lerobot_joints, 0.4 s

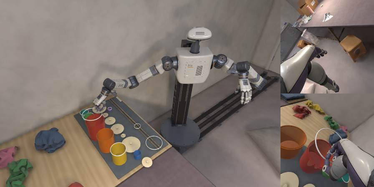R joints 1 59 43 82 34 -82 20, 404 -769 232, 8 -2 -100, 58 -82 7, 0, tips 17 38 106, 19 51 108, 6 45 63, -10 43 57, -22 42 51. L joints 55 53 -23 135 64 -113 53, 440 250 342, 0 0 -100, -100 0 0, 96, tips 15 12 123, 21 -106 124, 4 -106 125, -13 -107 122, -28 -104 102. Torso joints 680. Base. Camera 1499 -494 1253, -78 2 -62, 4 100 -2
{"right_j1.pos": 1.4, "right_j2.pos": 58.5, "right_j3.pos": 42.6, "right_j4.pos": 82.0, "right_j5.pos": 33.8, "right_j6.pos": -81.8, "right_j7.pos": 20.0, "right_grip.pos": 0, "right_thumb_x.pos": 17.4, "right_thumb_y.pos": 37.7, "right_thumb_z.pos": 106.2, "right_index_x.pos": 19.2, "right_index_y.pos": 51.4, "right_index_z.pos": 107.6, "right_middle_x.pos": 6.4, "right_middle_y.pos": 44.5, "right_middle_z.pos": 63.3, "right_ring_x.pos": -10.3, "right_ring_y.pos": 42.7, "right_ring_z.pos": 56.6, "right_little_x.pos": -22.0, "right_little_y.pos": 41.5, "right_little_z.pos": 51.2, "left_j1.pos": 55.3, "left_j2.pos": 53.2, "left_j3.pos": -23.3, "left_j4.pos": 135.2, "left_j5.pos": 63.6, "left_j6.pos": -113.2, "left_j7.pos": 53.1, "left_grip.pos": 100, "left_thumb_x.pos": 15.0, "left_thumb_y.pos": 12.0, "left_thumb_z.pos": 123.1, "left_index_x.pos": 21.1, "left_index_y.pos": -105.7, "left_index_z.pos": 124.2, "left_middle_x.pos": 4.0, "left_middle_y.pos": -106.2, "left_middle_z.pos": 125.3, "left_ring_x.pos": -12.6, "left_ring_y.pos": -106.9, "left_ring_z.pos": 121.5, "left_little_x.pos": -28.2, "left_little_y.pos": -104.4, "left_little_z.pos": 102.2, "t1.pos": 680.3, "forward.pos": 0.0, "left.pos": 0.0, "turn_left.pos": 0.0}

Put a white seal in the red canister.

{"right_j1.pos": -1.2, "right_j2.pos": 56.1, "right_j3.pos": 42.5, "right_j4.pos": 82.8, "right_j5.pos": 32.7, "right_j6.pos": -79.0, "right_j7.pos": 20.7, "right_grip.pos": 0, "right_thumb_x.pos": 17.6, "right_thumb_y.pos": 42.0, "right_thumb_z.pos": 104.0, "right_index_x.pos": 19.7, "right_index_y.pos": 46.8, "right_index_z.pos": 105.2, "right_middle_x.pos": 6.4, "right_middle_y.pos": 44.6, "right_middle_z.pos": 63.2, "right_ring_x.pos": -10.6, "right_ring_y.pos": 42.1, "right_ring_z.pos": 56.4, "right_little_x.pos": -21.7, "right_little_y.pos": 41.5, "right_little_z.pos": 51.1, "left_j1.pos": 55.3, "left_j2.pos": 53.2, "left_j3.pos": -23.3, "left_j4.pos": 135.1, "left_j5.pos": 63.6, "left_j6.pos": -113.2, "left_j7.pos": 53.1, "left_grip.pos": 100, "left_thumb_x.pos": 15.0, "left_thumb_y.pos": 12.0, "left_thumb_z.pos": 123.1, "left_index_x.pos": 21.1, "left_index_y.pos": -105.7, "left_index_z.pos": 124.2, "left_middle_x.pos": 4.0, "left_middle_y.pos": -106.2, "left_middle_z.pos": 125.3, "left_ring_x.pos": -12.6, "left_ring_y.pos": -106.9, "left_ring_z.pos": 121.5, "left_little_x.pos": -28.2, "left_little_y.pos": -104.4, "left_little_z.pos": 102.2, "t1.pos": 680.3, "forward.pos": -0.1, "left.pos": 0.0, "turn_left.pos": 0.0}
